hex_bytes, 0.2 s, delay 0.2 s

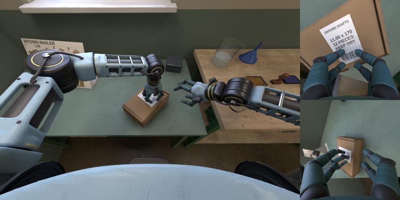R 155 421 310, -50 70 50, 57 71 -42, 59, tips 19 -38 131, 19 38 131, -19 37 131, -19 -38 131. L 16 501 335, 0 100 0, 92 0 39, 23, tips 19 19 131, 19 -19 131, -19 -19 131, -19 19 131. Base. Head 0 57. Camera 607, 0 84 54, 100 0 0

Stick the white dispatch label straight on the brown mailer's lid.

8077FD7FF8008008007668008008008008008008008008008008008007A46BD6F573785880178880089A8008007598018007668008008A7801800800800800800
